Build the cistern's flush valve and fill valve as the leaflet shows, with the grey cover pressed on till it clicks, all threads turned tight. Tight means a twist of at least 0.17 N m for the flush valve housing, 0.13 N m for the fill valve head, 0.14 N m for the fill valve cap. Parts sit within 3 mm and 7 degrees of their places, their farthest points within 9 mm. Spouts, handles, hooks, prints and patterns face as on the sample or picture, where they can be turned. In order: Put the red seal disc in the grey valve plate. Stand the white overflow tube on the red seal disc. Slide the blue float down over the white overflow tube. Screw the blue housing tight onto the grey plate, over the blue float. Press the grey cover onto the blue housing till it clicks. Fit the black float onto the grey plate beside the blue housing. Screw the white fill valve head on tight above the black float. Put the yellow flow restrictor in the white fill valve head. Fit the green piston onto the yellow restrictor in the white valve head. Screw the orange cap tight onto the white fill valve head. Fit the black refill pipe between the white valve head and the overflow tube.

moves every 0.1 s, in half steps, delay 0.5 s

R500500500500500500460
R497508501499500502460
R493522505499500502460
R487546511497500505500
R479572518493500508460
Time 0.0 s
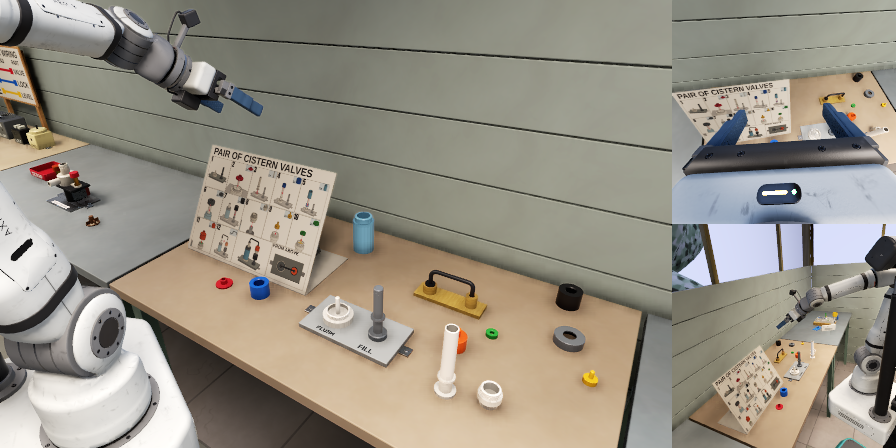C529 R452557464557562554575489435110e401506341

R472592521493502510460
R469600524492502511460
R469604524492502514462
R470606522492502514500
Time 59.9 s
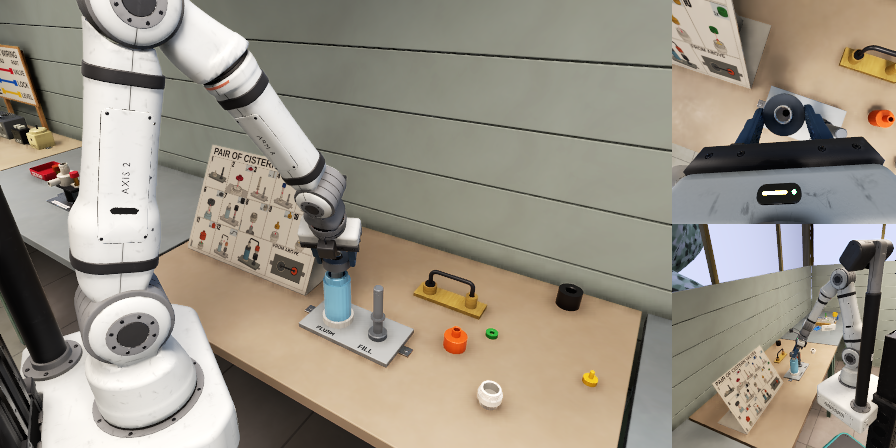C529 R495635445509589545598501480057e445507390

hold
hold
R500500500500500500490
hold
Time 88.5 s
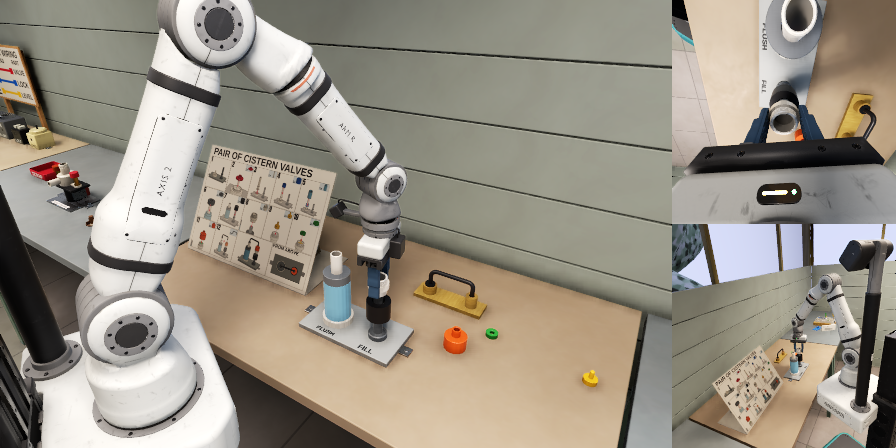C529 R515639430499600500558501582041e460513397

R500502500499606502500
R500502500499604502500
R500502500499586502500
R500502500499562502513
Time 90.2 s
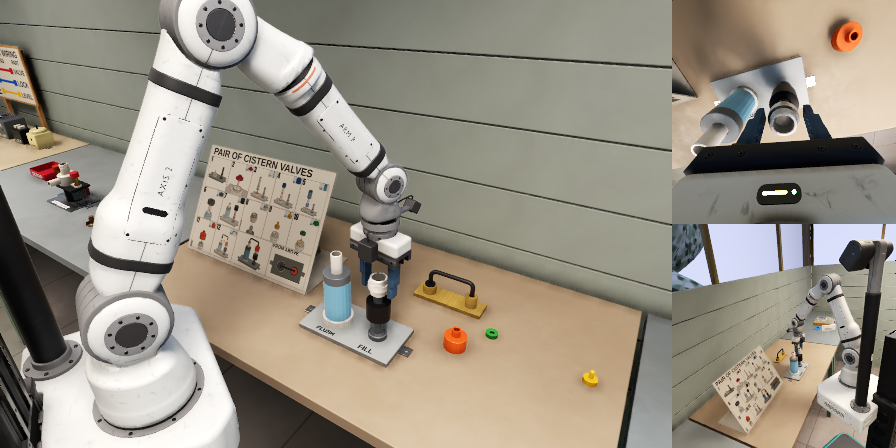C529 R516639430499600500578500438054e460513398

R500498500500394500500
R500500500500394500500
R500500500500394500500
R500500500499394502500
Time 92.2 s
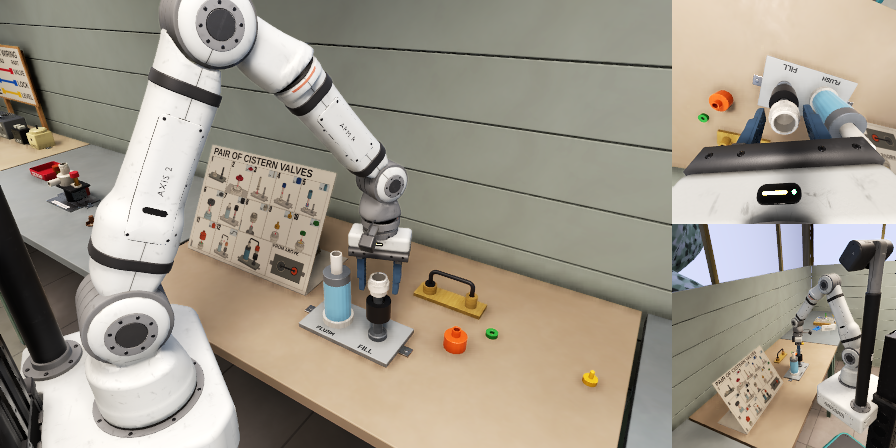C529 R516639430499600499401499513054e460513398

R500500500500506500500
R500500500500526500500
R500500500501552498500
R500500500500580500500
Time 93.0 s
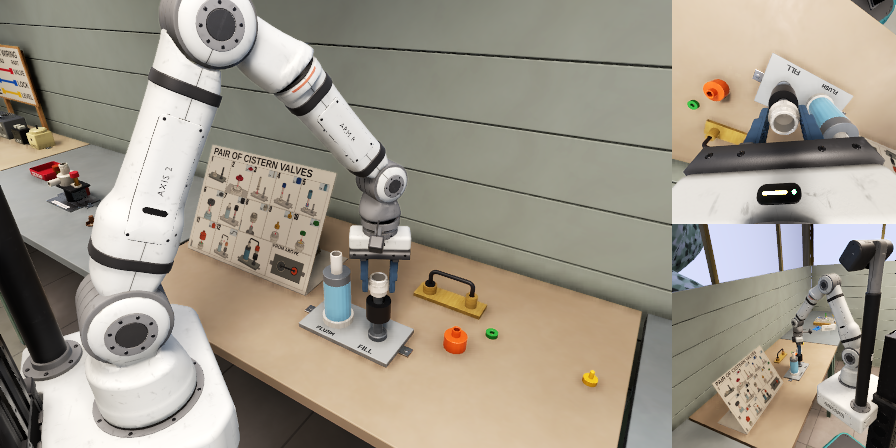C529 R515639430499600499401499516041e460513398

R500500500498608499500
R500500500498608499500
R500500500498606499500
R500500500498608499500
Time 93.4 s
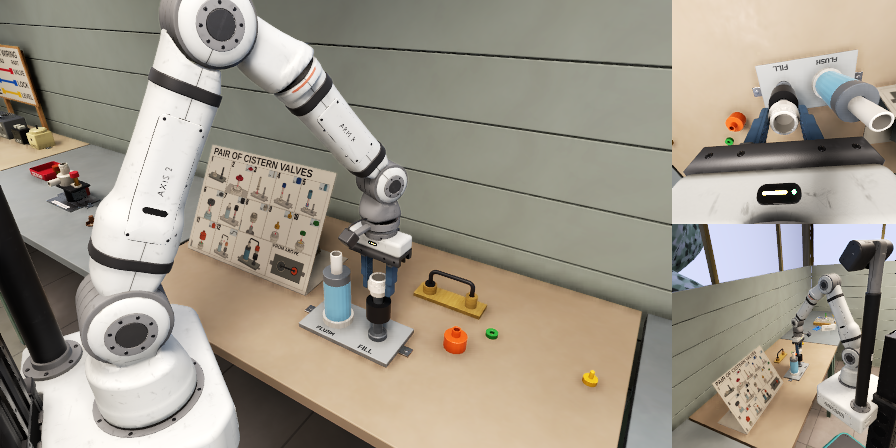C529 R515639430499600500435500576041e460513398

R500500500498608499500
R500500500497608501500
R500500500499608502500
R500502500499608502500
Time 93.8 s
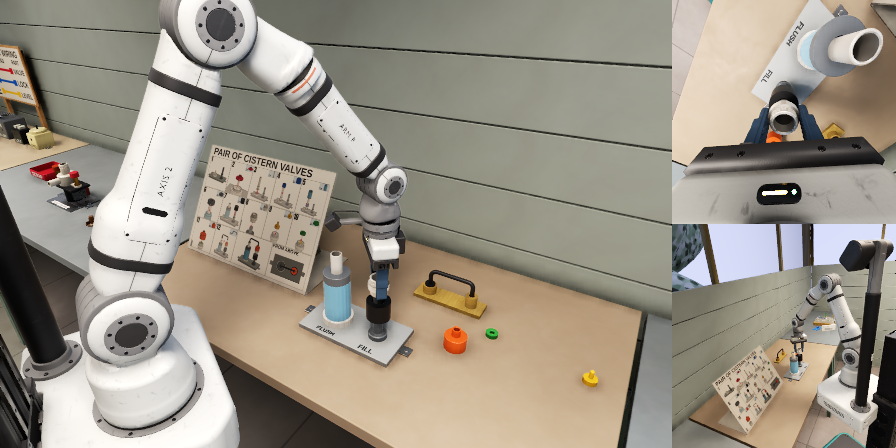C529 R515639430499600500507500600041e460513397

R500502500499606502500
R500502500499606502500
R500502500499604502500
R500502500499586502500
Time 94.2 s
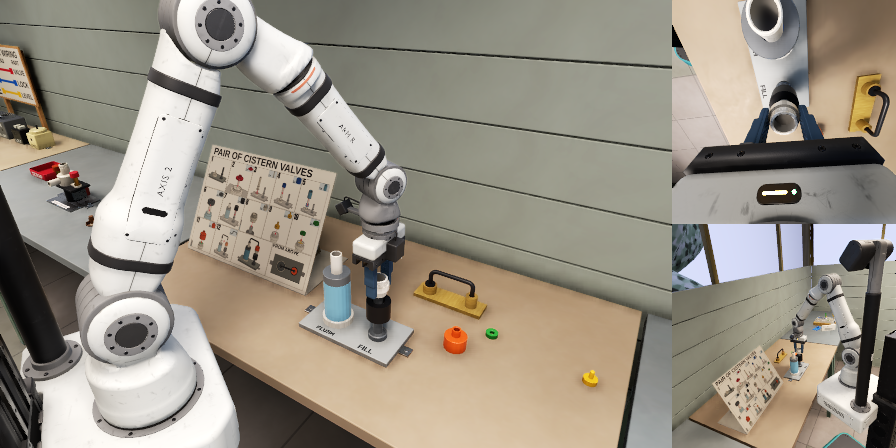C529 R515639430500600500575500566041e460513397

R500500500499564502500
R502500501499544502500
R502500501500528500504
hold
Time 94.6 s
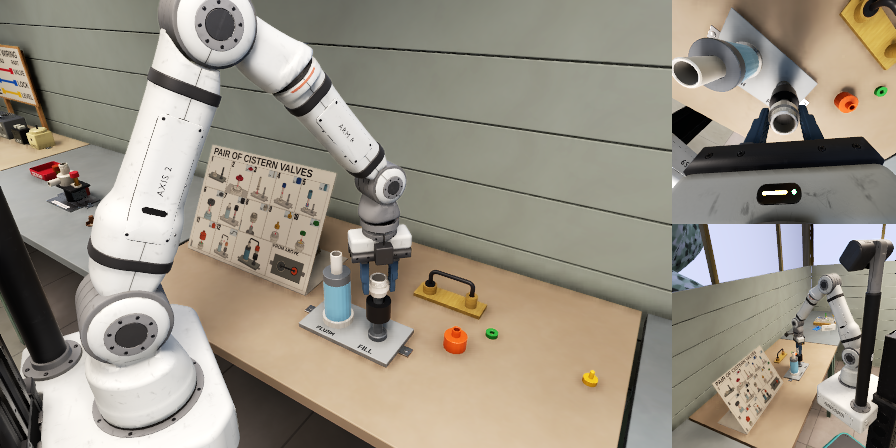C529 R515639430500600500600500495041e460513398

hold
hold
hold
R501500498500510500513
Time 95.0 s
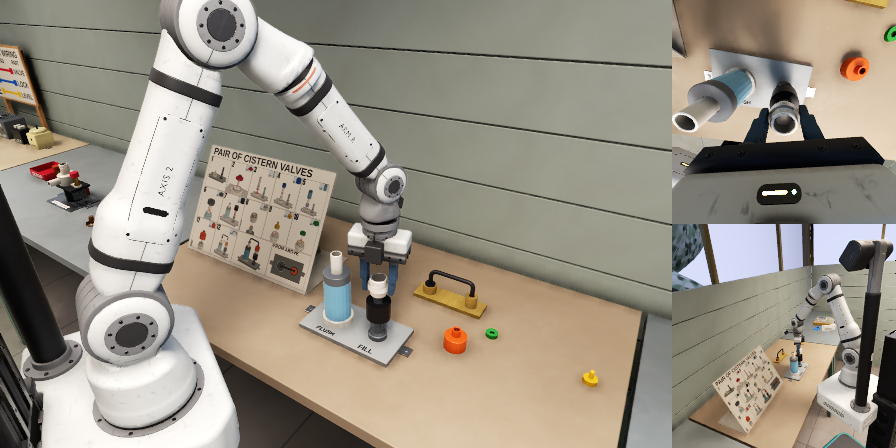C529 R515639430499600499592500462042e460513398

hold
hold
hold
R500492500
R500478500
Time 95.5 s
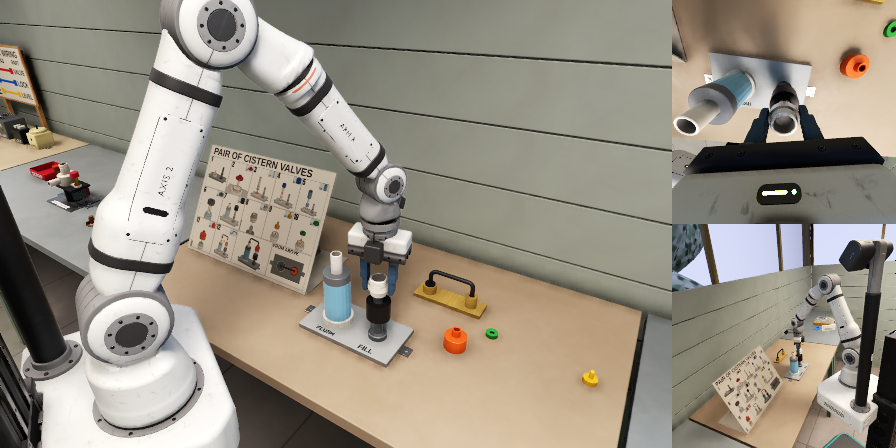C529 R516639430499600499592500460046e460513398

R500460500502500501472
R498446499503500499500
R512450497503502497500
R533470490506506496500
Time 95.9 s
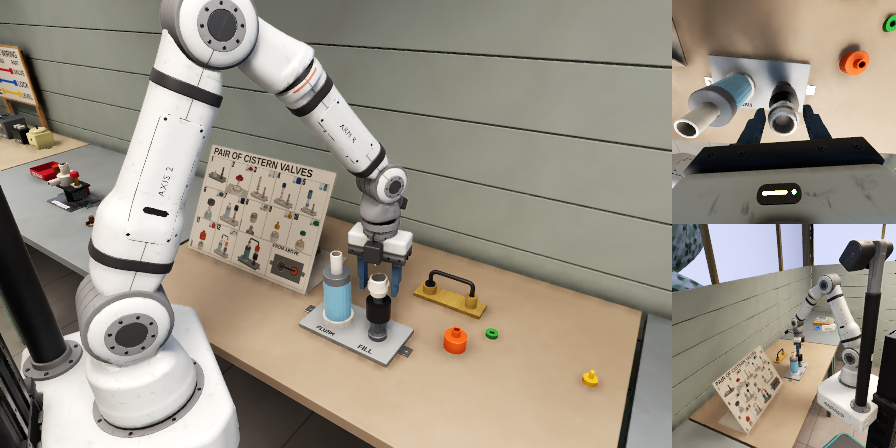C529 R516639430499600499590500457054e460513398

R562496481508510497500
R589512474511510494500
R604522470514512493500
R608526465514512493500
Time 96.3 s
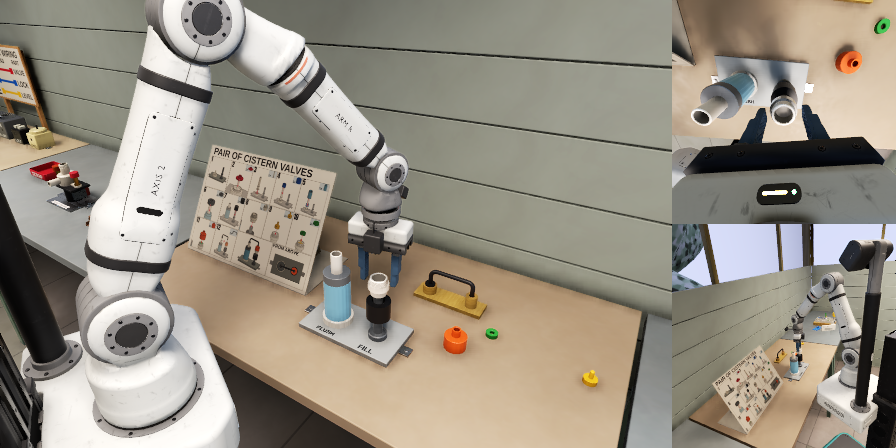C529 R516631430500600500590500457042e455510394

R608530465512512492500
R608530465510512491500
R607532467511512489500
R607532467513512490500
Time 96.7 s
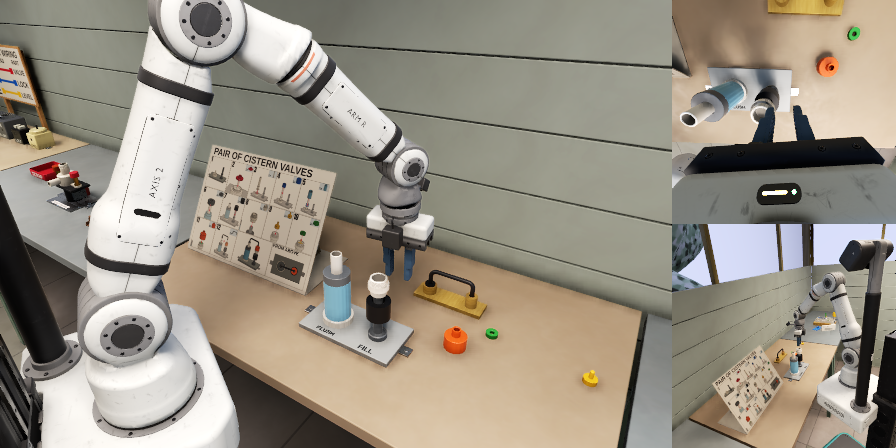C529 R530630426503600507587501451026e463513392

R607532467513510490500
R608532465510510491500
R608534465511512489500
R607534467511512489500
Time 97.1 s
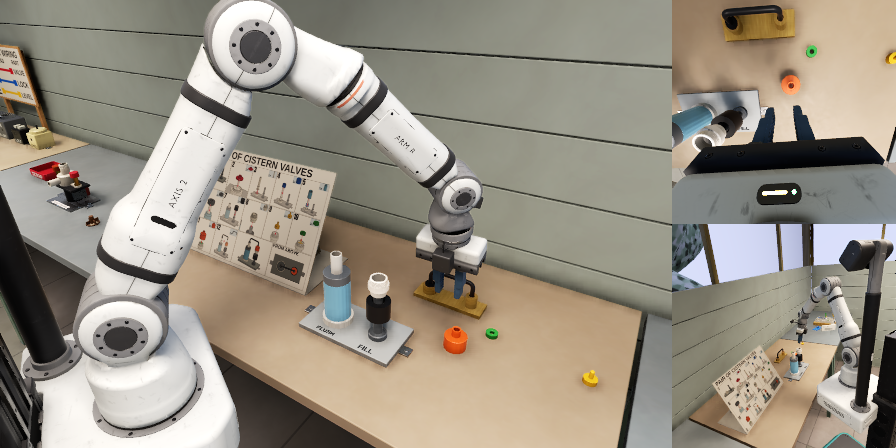C529 R553636419510598515582501443026e478521390

R605534466511512489500
R605536468511512489500
R603540467509512489500
R598542469509512489500
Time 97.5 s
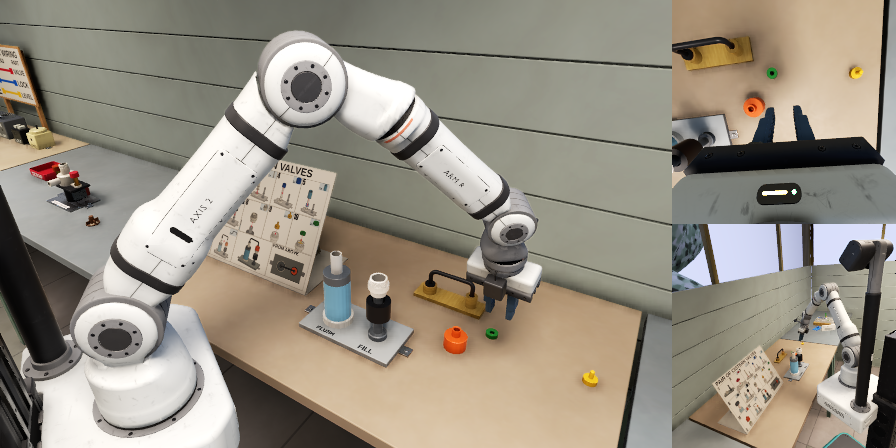C529 R575643411517596522578501437026e493533386

R579538477509510489500
R551532487508508492500
R525522493504504495500
hold
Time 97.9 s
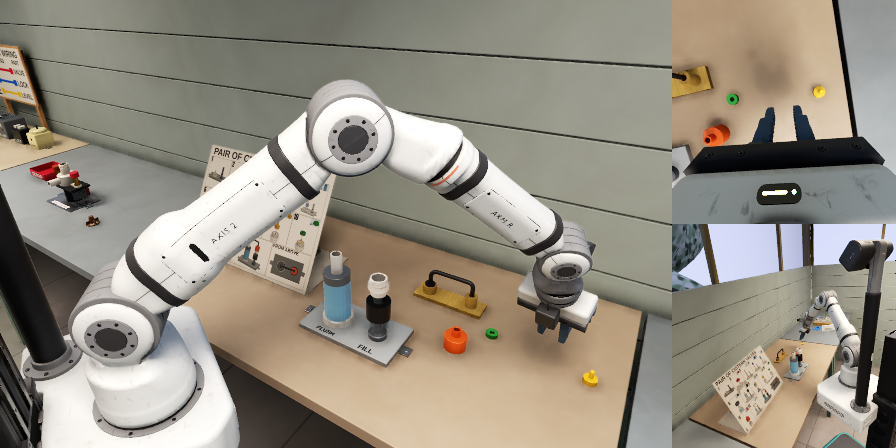C529 R598651404526592528572501431026e505548381

R502502501
hold
hold
hold
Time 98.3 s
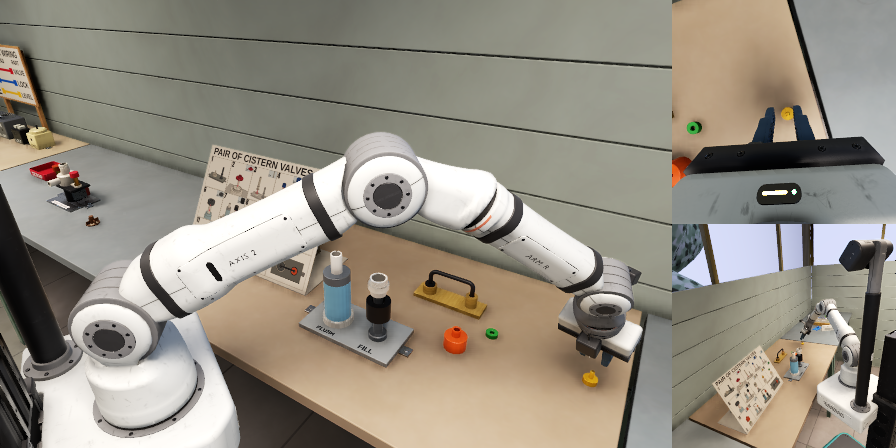C529 R612659400533589531567501426026e512560378

R497512501
R496526500
R496536500
R496534498
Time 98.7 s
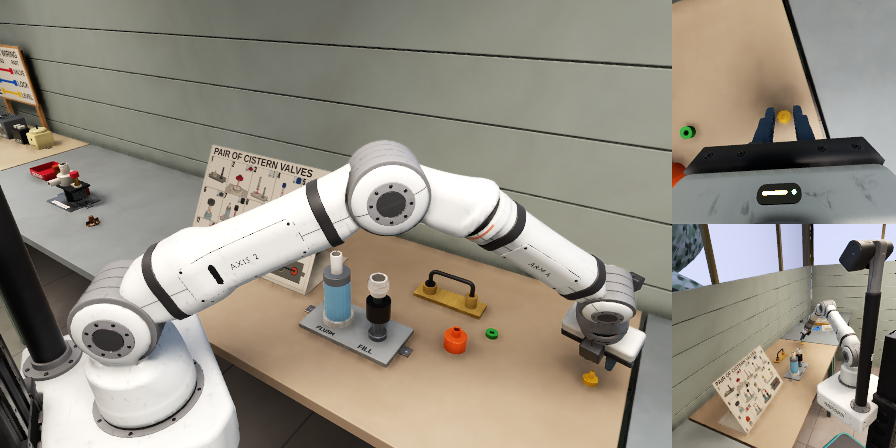C529 R612659399533589531567501426026e512560378

R496522498
hold
hold
R500498500500500500481
